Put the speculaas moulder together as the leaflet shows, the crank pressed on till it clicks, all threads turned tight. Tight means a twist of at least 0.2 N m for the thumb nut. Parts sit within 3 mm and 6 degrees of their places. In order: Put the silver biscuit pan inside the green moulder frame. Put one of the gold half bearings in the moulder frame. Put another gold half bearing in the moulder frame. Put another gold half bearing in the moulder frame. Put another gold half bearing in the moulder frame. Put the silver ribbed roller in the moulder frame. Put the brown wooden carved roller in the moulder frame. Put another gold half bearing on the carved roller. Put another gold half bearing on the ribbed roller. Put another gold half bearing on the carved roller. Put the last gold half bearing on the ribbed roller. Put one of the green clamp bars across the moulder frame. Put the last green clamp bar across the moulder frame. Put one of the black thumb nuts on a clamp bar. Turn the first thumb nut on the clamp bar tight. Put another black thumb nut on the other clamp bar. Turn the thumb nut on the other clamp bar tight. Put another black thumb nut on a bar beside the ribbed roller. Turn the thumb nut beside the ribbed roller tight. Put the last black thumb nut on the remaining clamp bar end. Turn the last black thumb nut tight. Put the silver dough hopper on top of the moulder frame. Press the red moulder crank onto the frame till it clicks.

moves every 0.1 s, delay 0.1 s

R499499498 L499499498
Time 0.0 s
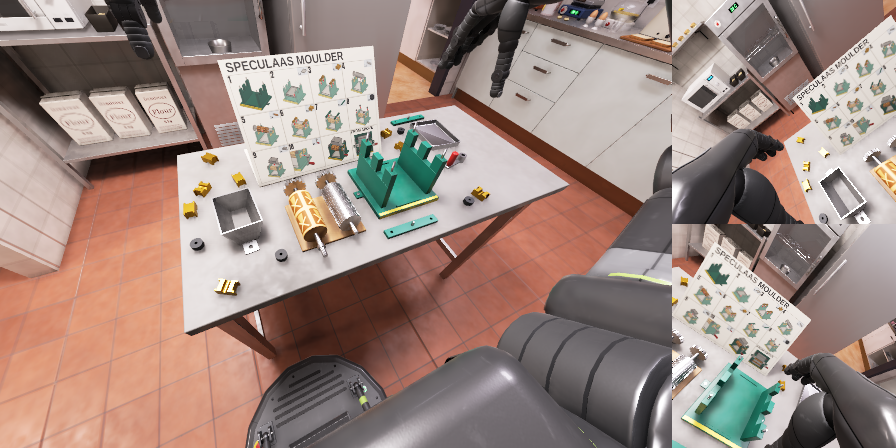C554 R556533356500600500459500591096t515488623i521606624m504606625r487607622l472604602e614535299 L451517323500600500541500409096t515512623i521394624m504394625r487393622l472396602e407496249

B500498500
B499493500
B498485500
R503499500 B497477500
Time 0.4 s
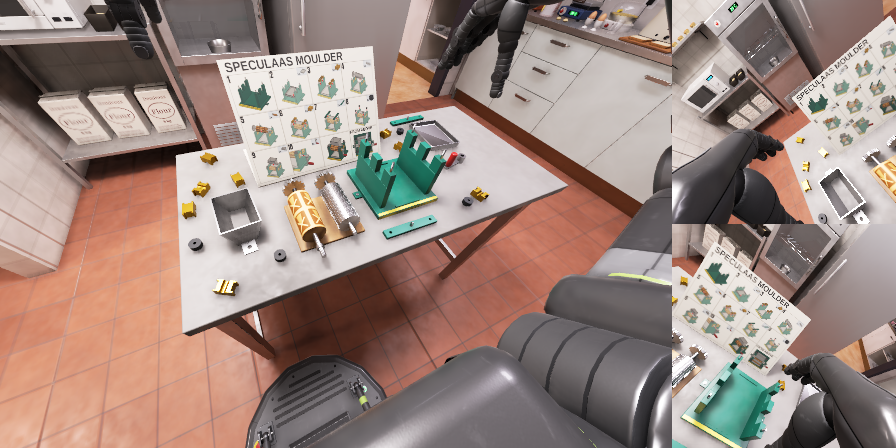C554 R556533356500600500459500591096t515488623i521606624m504606625r487607622l472604602e615535299 L452517323500600500541500409096t515512623i521394624m504394625r487393622l472396602e407496249

B496470501
B495463501
R501499499 B495458501
B494453500
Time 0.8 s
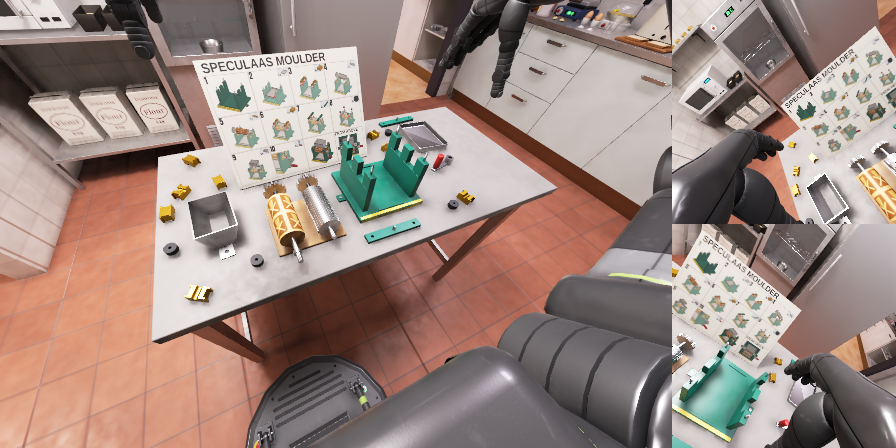C554 R557533357500600500459500591096t515488623i521606624m504606625r487607622l472604602e613535298 L452517322500600500541500409096t515512623i521394624m504394625r487393622l472396602e405496248

B494449500
B493445501
L500499499 B493442501
B493440501
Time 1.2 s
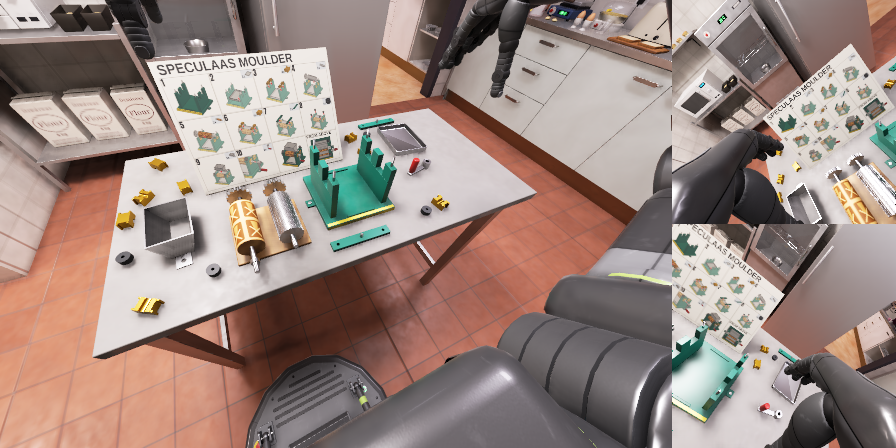C554 R557533356500600500459500591096t515488623i521606624m504606625r487607622l472604602e612535298 L452517323500600500541500409096t515512623i521394624m504394625r487393622l472396602e404496248

B492439501
B492439501
B493440501
B493442501
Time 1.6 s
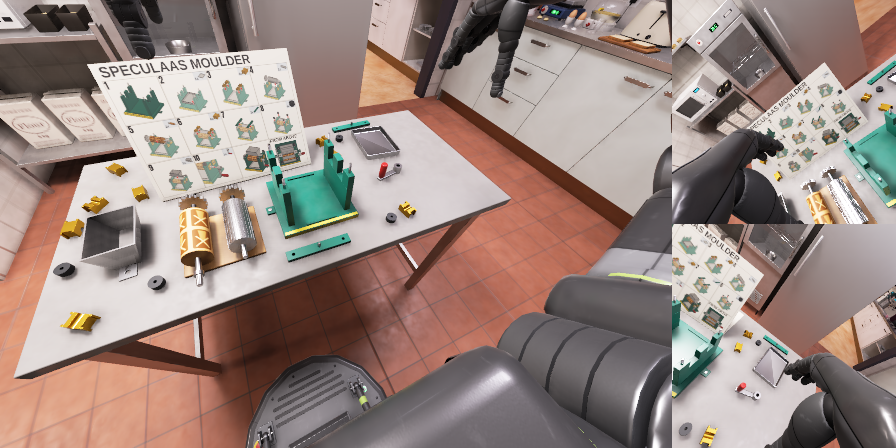C554 R556533356500600500459500591096t515488623i521606624m504606625r487607622l472604602e611535298 L452517323500600500541500409096t515512623i521394624m504394625r487393622l472396602e404496248

B493445500
B494451500
B494455501
B495459501
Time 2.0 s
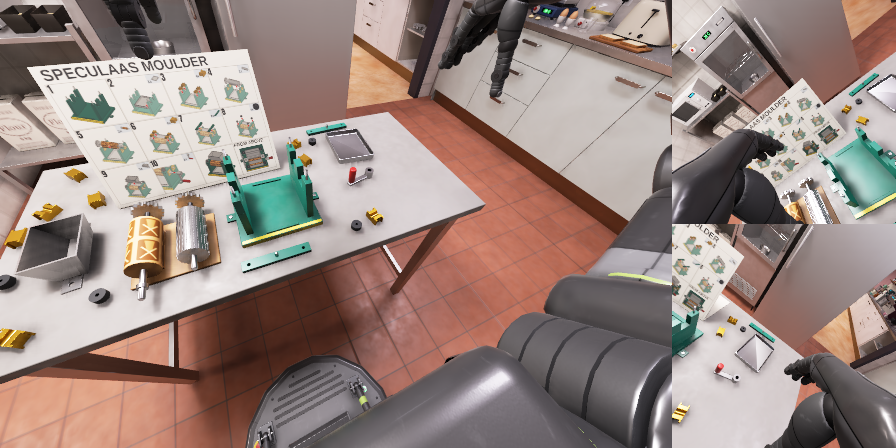C554 R556533356500600500459500591096t515488623i521606624m504606625r487607622l472604602e611535298 L451517322500600500541500409096t515512623i521394624m504394625r487393622l472396602e404496248

B496466501
B497473500
B497480500
B498487500
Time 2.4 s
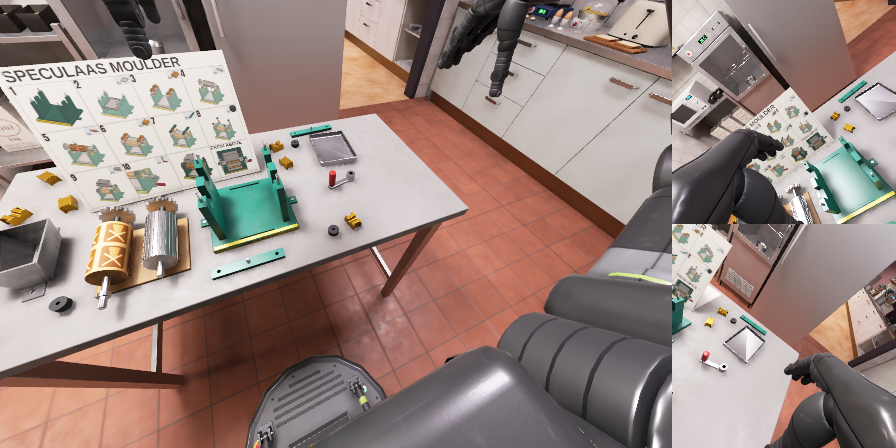C554 R556533356500600500459500591096t515488623i521606624m504606625r487607622l472604602e612535299 L451517322500600500541500409096t515512623i521394624m504394625r487393622l472396602e405496248

hold
hold
hold
hold
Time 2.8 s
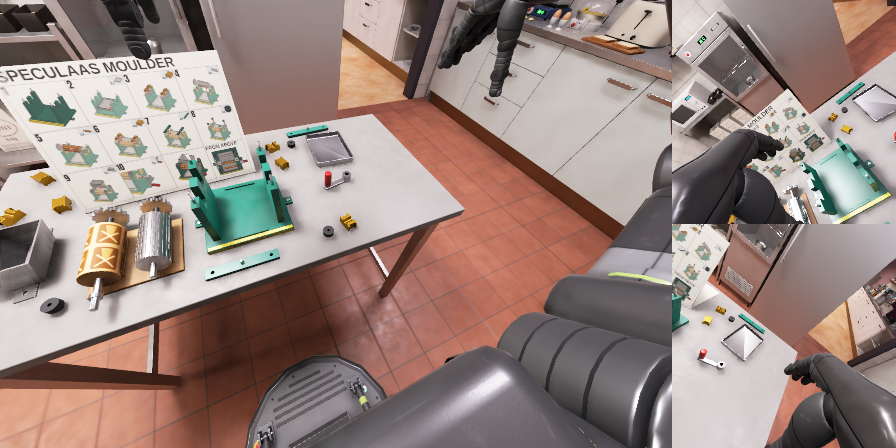C554 R556533356500600500459500591096t515488623i521606624m504606625r487607622l472604602e614535299 L451517322500600500541500409096t515512623i521394624m504394625r487393622l472396602e406496249

hold
R501499499
Rr500499500
Ri501500500m501500500r500482501l500495503 L498499498
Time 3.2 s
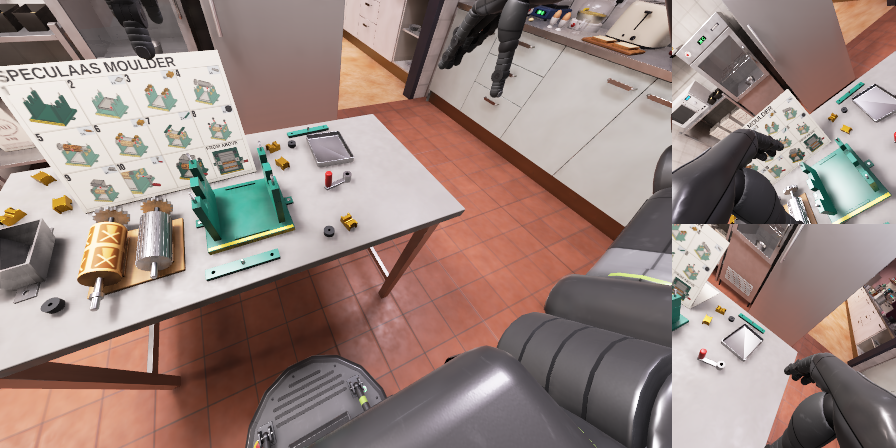C554 R556533356500600500459500591096t515488623i521606624m504606625r487607622l472604602e614535299 L452517323500600500541500409096t515512623i521394624m504394625r487393622l472396602e407496249

Ri502500500r501452490l503467506
Ri502500500m502500500r502438461l507440489
Rr502458450l507444460
Rr501484463l502472455
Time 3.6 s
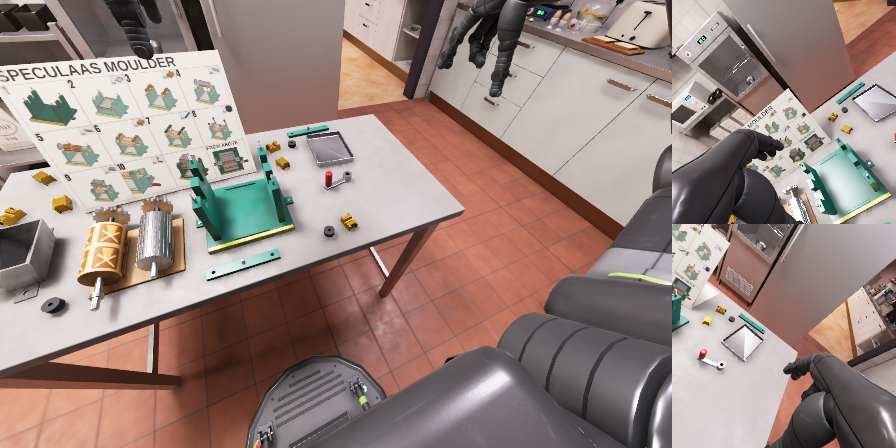C554 R556533356500600500459500591096t515488623i523605624m506606625r489546597l477553601e614535299 L451517322500600500541500409096t515512623i521394624m504394625r487393622l472396602e407496249

Rr501498481l501495473
hold
R499500499t500502501i500495501m500498500r500500495l501501495 L499498498
R493507503502500500500t500507501i500489501m500492500 L498490498
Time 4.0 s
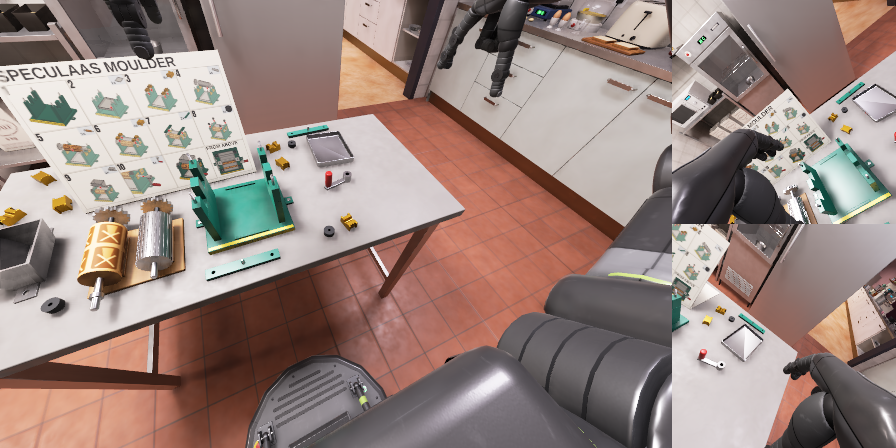C554 R556533356500600500459500591096t515488623i523605624m506606625r490540568l479538563e614535299 L451517322500600500541500409096t515512623i521394624m504394625r487393622l472396602e407496249

R486516509503501501500t500511501i501486501m500488500 L496482497
R479525514505501502500t500512501i501488500m500488500 L485492494500501500500
R475532518506501503500t500512500i500489500m500488500 L471510490500503500500
R471536519507501503500t500512500i500489500m500488500 L461525487500504500500
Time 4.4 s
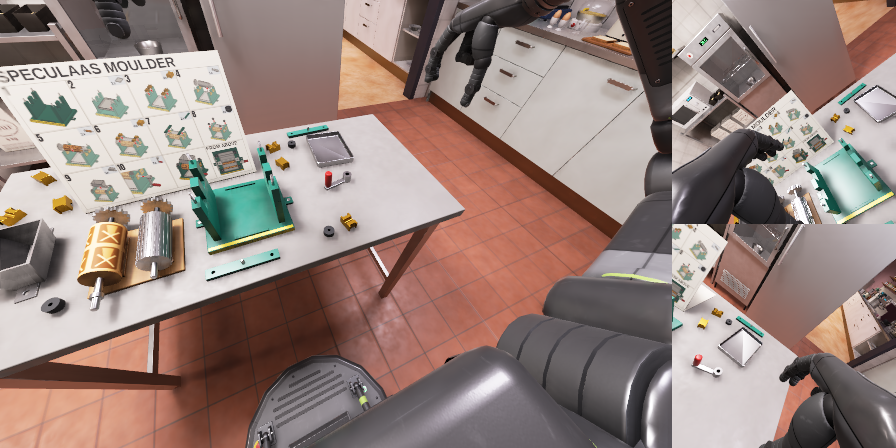C554 R550541361498600505460495591076t515500625i524589626m506593625r490540566l479539559e614537300 L447514321500600500540500409096t515512623i521394624m504394625r487393622l472396602e406496248

R469536520507502503500t500512500i500489500m500488500 L459531486500504500500e461522478
R470536521507502503500t500512500i500488500m500488500 L459534486500503500500
R472536521507502503500t500511500i500488500m500488500 L461533486500503500500
R472538521508502503500t500510500i500489500m500488500 L461534486500504500500
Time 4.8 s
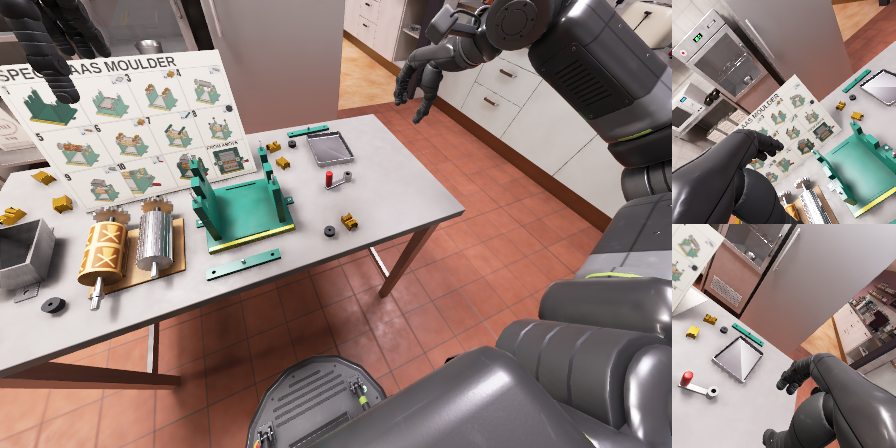C554 R539556370495599514463485592046t515515625i524574626m506577625r490540566l479539559e613540302 L432527316500600500536500407096t515512623i521394624m504394625r487393622l472396602e392504240

R470537521508501503500t500509500i500494500m500490500 L460534486500504500500
R470537521508501503500t500509500i500496500m500495500e486505515 L459534486500504500500
R470537521507502503500t500504500m500497500e483504517 L459534486500503500500
R471537521507502503500t500502499i500498499m500498499 L460534486500503500500
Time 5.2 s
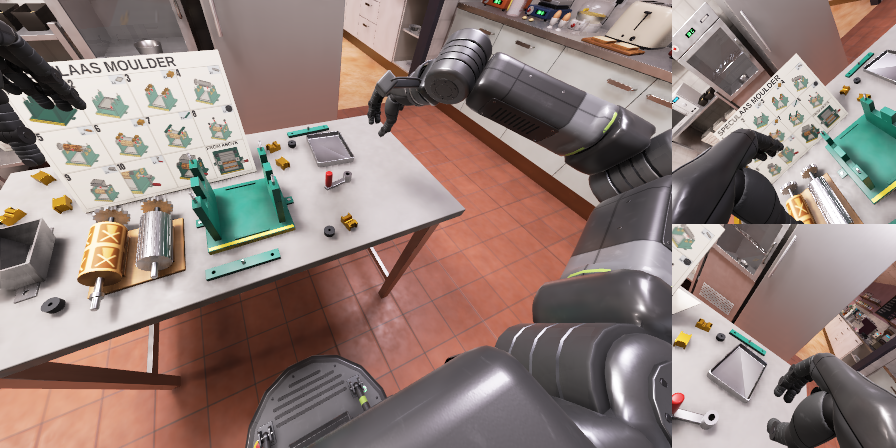C554 R527572380491597523465475590024t515527625i524565626m506566625r490540566l479539559e609543307 L416541311500600500530500405096t515512623i521394624m504394625r487393622l472396602e379517229

R471538521508502503500t501511497i499494498m500493498r500500498l500500499 L460534486500504500500
R471537521508502502500t500501500i500501500m500499500r501500500l500499500 L462533486500504500500e485526468
R471537521508502502500i500502501r500500501 L464531487500503500500e489521470
R472535521507502503500m500503501l500500501 L469526489500502500500
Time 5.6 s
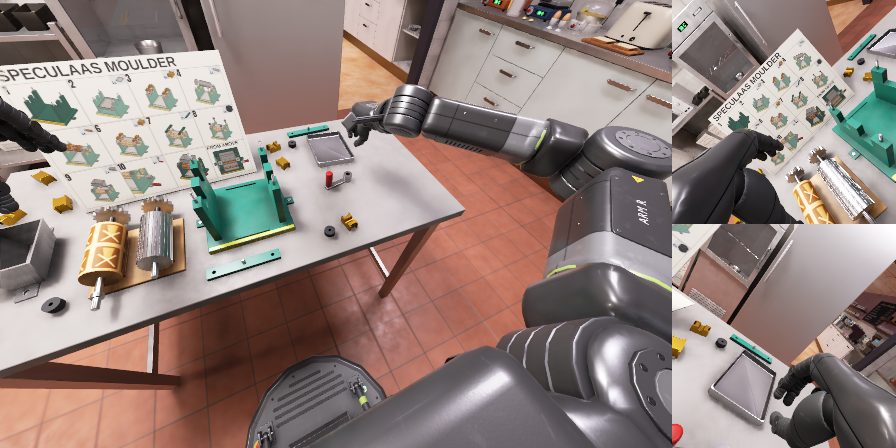C554 R515587389489594533468465588016t516532624i524563625m506563625r490540565l479539559e601547315 L400555306500600500526500403096t515512623i521394624m504394625r487393622l472396602e372528217

R476532518506501503500 L476520491500502500500
R484525512505501502500 L487511494
R492519506 L495504497
R498509502
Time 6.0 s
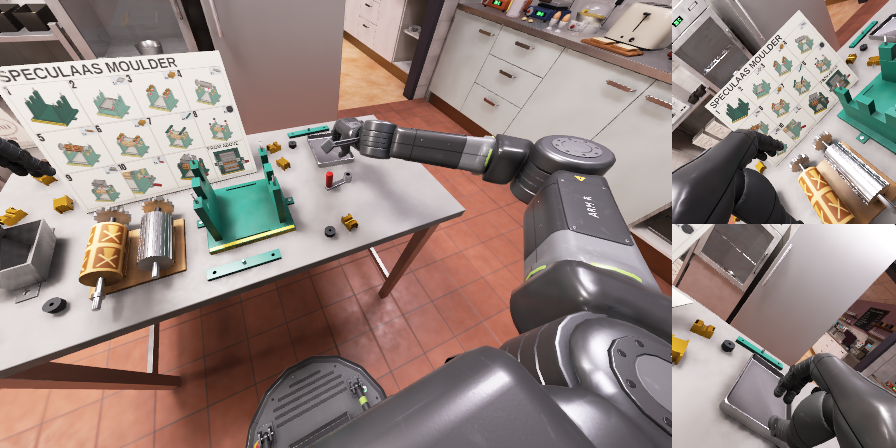C554 R506600395487591539471458586021t515529624i524565626m506565625r490540566l478539560e592554321 L392563303500600500523500403096t515512623i521394624m504394625r487393622l472396602e369535208

hold
hold
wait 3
L501498499
R501498499 L501497499
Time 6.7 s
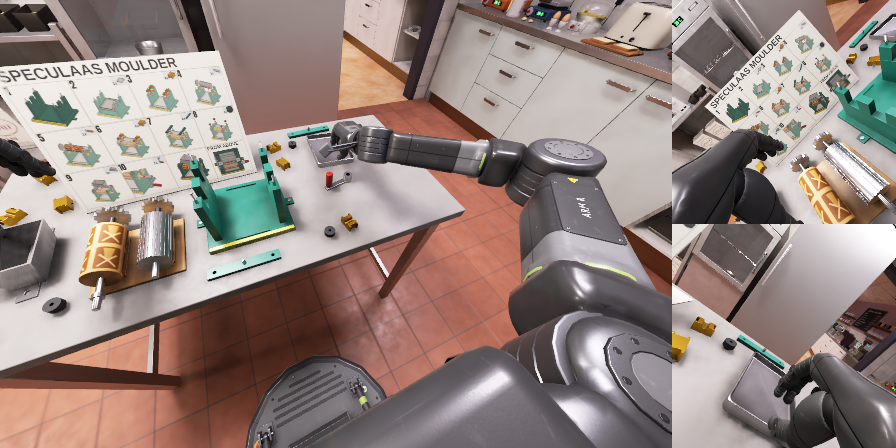C554 R506601396487591540471458586021t515529624i524565626m506565625r490540566l478539560e590555321 L392563303500600500523500403096t515512623i521394624m504394625r487393622l472396602e369535208

hold
hold
hold
R500505499t500502500i500498500
R501512499t501512497i499494498m500495498r500500498l501500499
